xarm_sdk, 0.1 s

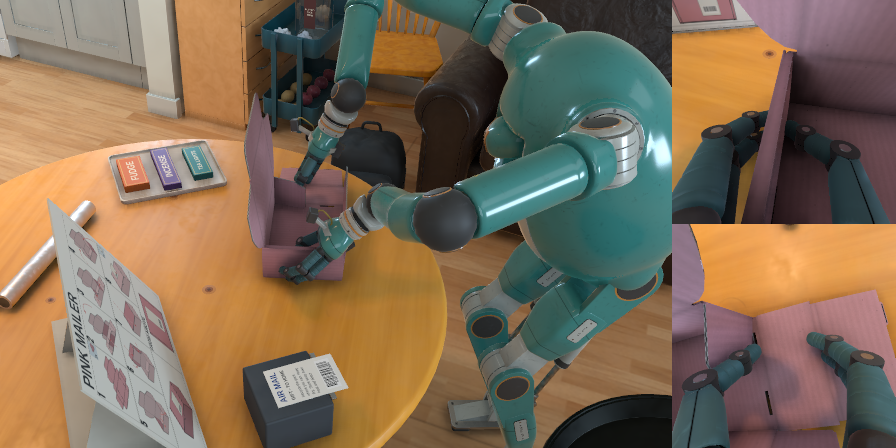R 546 -145 41, 43 4 -90, -29 -94 -18, 59, tips 0 -34 146, 12 33 147, -12 51 148. L 583 118 23, 76 -1 -64, 0 -100 1, 4, tips 0 7 142, 12 -14 144, -12 -14 146. Base. Camera 639 1226 970, -10 -79 -60, -99 10 4
right.set_servo_cartesian([545.7, -145.0, 40.9, -168.8, -23.0, -21.8])
right.set_gripper_position(395)
right.move_thumb(0.0, -34.1, 145.6)
right.move_index(11.5, 32.8, 147.0)
right.move_middle(-11.5, 50.5, 147.7)
left.set_servo_cartesian([583.4, 117.8, 23.0, 179.2, -49.9, 0.4])
left.set_gripper_position(25)
left.move_thumb(0.0, 7.1, 142.0)
left.move_index(11.5, -13.8, 144.1)
left.move_middle(-11.5, -13.6, 146.3)
base.move(0.0, 0.0, 0.0)

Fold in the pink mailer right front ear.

right.set_servo_cartesian([558.0, -108.9, 40.4, -165.6, -23.2, -35.3])
right.set_gripper_position(337)
right.move_thumb(0.0, -30.1, 145.1)
right.move_index(11.5, 29.3, 146.5)
right.move_middle(-11.5, 40.0, 146.6)
left.set_servo_cartesian([585.7, 121.7, 3.6, 178.4, -50.9, 1.1])
left.set_gripper_position(0)
left.move_thumb(0.0, -2.7, 137.5)
left.move_index(11.5, -7.6, 142.9)
left.move_middle(-11.5, 0.8, 141.4)
base.move(0.0, 0.1, 0.0)
